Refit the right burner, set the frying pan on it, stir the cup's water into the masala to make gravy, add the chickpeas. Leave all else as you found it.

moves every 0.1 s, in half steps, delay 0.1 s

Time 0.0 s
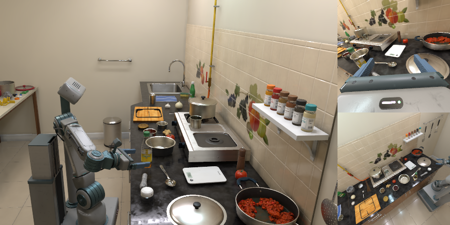C518 R474652545576522561560511421110e379627580

hold
R500498500
R500492500e500492500
R500482500e500482500
R500472500e500472500
R500466500e500464500
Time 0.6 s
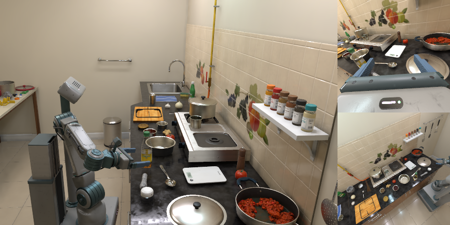C518 R474650545576522561560511421110e379626580

R500458500e500458500
R500450500e500454500
R500444500e500454500
R500446500e500454500
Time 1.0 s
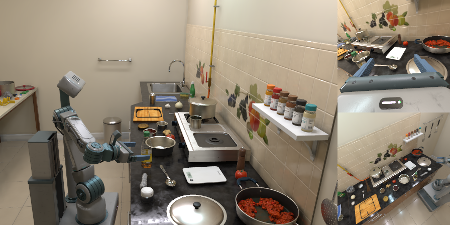C518 R474641545576522561560511421110e379618580

R500452500e500454500
R500454500e500454500
R500454500e500454500
R500454500e500454500
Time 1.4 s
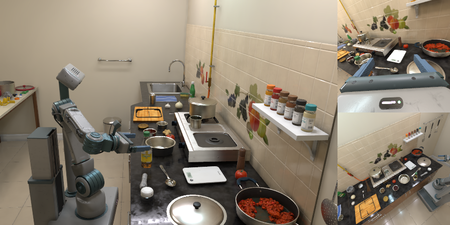C518 R474631545576522561560511421110e379608581

R500456500e500454500
R500456500e500454500
R500454500e500454500
R500454500e500454500
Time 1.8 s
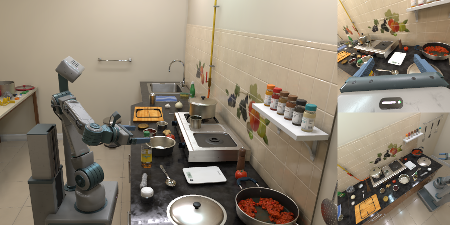C518 R474622545576522561560511421110e379599581

R500454500e500454500
R500456500e502454499
R502454499e500454500
R502456499e499454498
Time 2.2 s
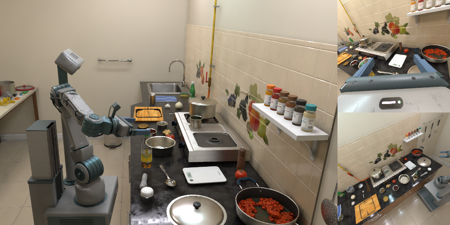C518 R474612545576522561560511421110e379590581

R500454500e499454498
R499454498e500454500
R500456500e501456502
R500456500e500456500
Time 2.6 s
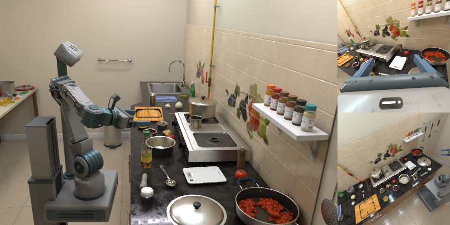C518 R474603545576522561560511421110e379581580

R500456500e500456500
R500456500e500456500
R500456500e500456500
R500456500e500456500
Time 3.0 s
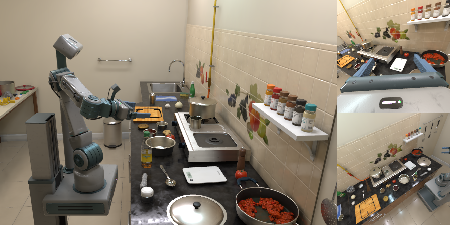C518 R474594545576522561560511421110e379572580

R500456500e500456500
R500458500e500456500
R500456500e500456500
R500458500e500456500
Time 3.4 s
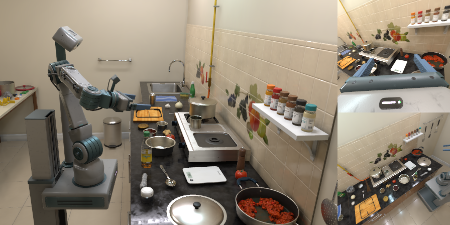C518 R474585545576522561560511421110e379563580

R500462500e502456499
R500472500e502458499
R500482500e502472499
R499490498e500488500
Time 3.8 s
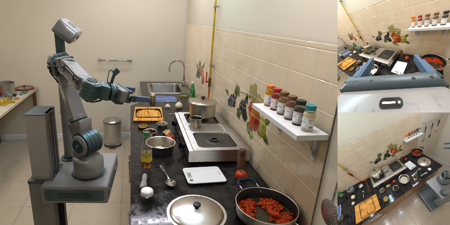C518 R474578545576522561560511421110e379554580

hold
R500498500
hold
hold
hold
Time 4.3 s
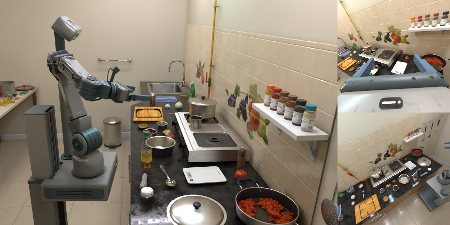C518 R474577545576522561560511421110e379553580

B499500503
B498500509
B496500518
B494500528
B491500538
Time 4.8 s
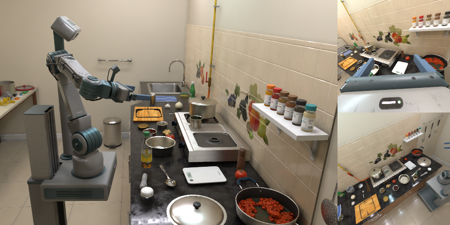C518 R474577547575522562561511422110e378553580

R500498500 B489500546
B488499553
B487499560
R501500502 B485499566
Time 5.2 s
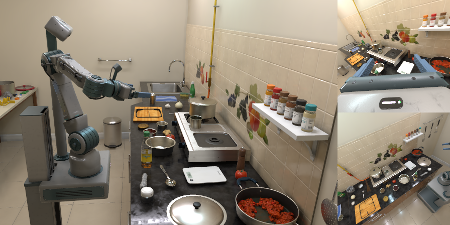C518 R472577556567522571570511430110e372552578

B483499572
B482499577
B481498582
B480498585
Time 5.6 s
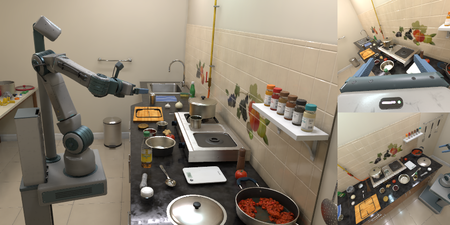C518 R466577571552522582583511445110e364553573

B479498588
B479498588
R500500500 B479498590
B480498589
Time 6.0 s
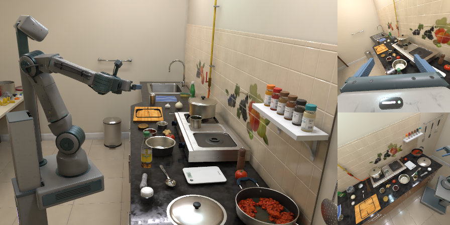C518 R454577588531522593594511466110e355553565

B480498588
B480498585
B480498582
B482498578
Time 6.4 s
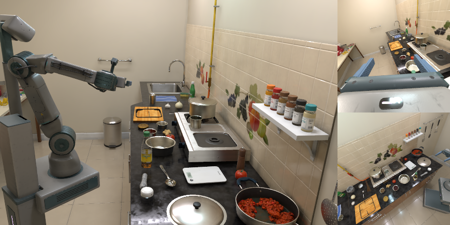C518 R439577601507522597599511491110e349553555

B483498573
B484498568
R502500499 B485499561
B487499554
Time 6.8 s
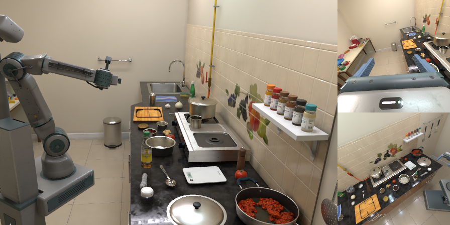C518 R424577610486522596599511512110e345553545

B489499547
B491499540
B493499532
B495499523
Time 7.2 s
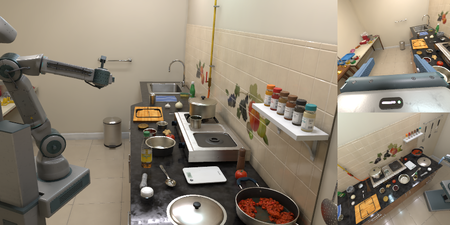C518 R413577613473522594596511525110e344553538

B497499514
R502500499 B500499506
B506499504
B514499506
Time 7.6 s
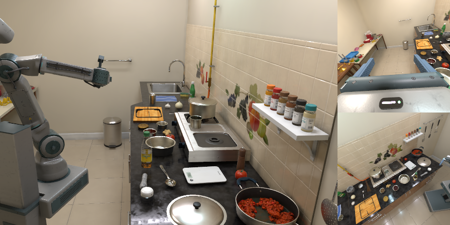C518 R410577613469522592595511529110e344553536

B522499512
B531500519
B539500527
B547501530
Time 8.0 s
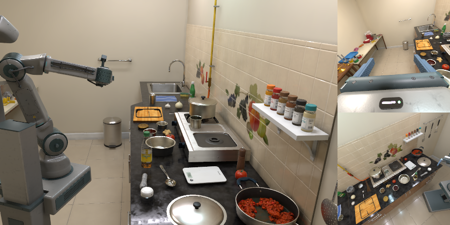C518 R411577621468522592595511530110e347553543

R500500504 B553502532
B559502536
R499500503 B565503537
B570503537
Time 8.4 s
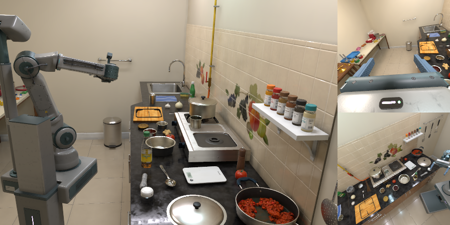C518 R411577644461522589592511537110e353553562

B573504539
B575504538
B576504538
B577504536
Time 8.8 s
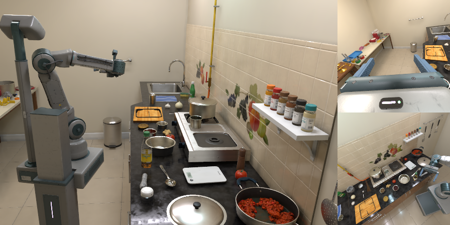C518 R409577677452522585588511547110e359553589

B576504536
B575504535
B572503531
B569503529
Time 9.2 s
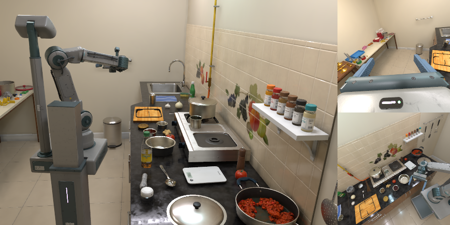C518 R403577711443522579582511556110e362553618

B564503527
B558503526
B551502521
B544502517
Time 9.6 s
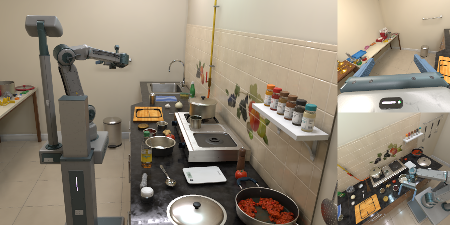C518 R395577740437522574577511563110e363553643

B537501515
B529501512
B520501507
B511501504
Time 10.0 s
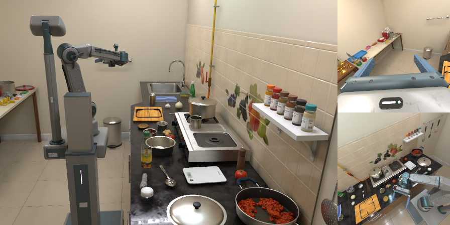C518 R390577756433522571574511566110e362553658

R503498496
hold
hold
hold
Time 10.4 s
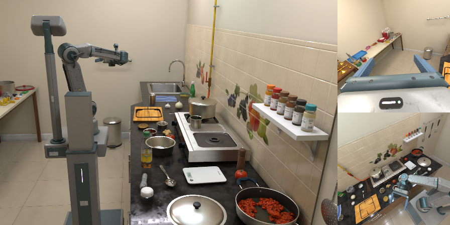C518 R389577759433522571574511566110e362552661

hold
R510510524497510499500 B500500500
R521522552492524497500
R531538585487538496500
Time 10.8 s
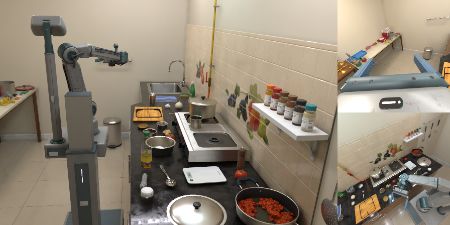C518 R390577760434523572575511565110e362552661

R538548604484550495500
R548558615481556494500
R556566613481558494500
R563582600481556494500
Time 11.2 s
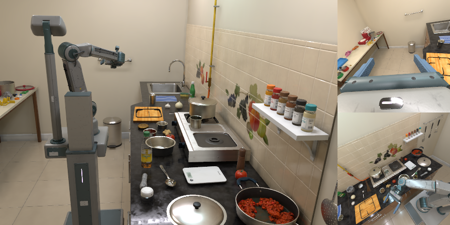C518 R397586779460533586592514537110e362551666

R567600580481552494500
R569616554483542493500
R570624536485534492500
R571628519486530494500
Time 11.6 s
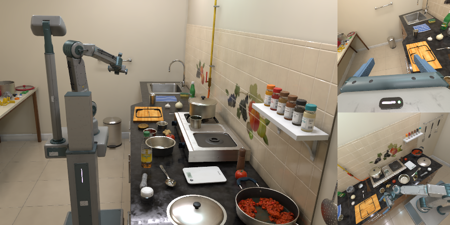C518 R410605796492545589599513503110e366548677

R567630508487526496500
R564630498489520497500
R563630492489516497500
R563628487491514496500
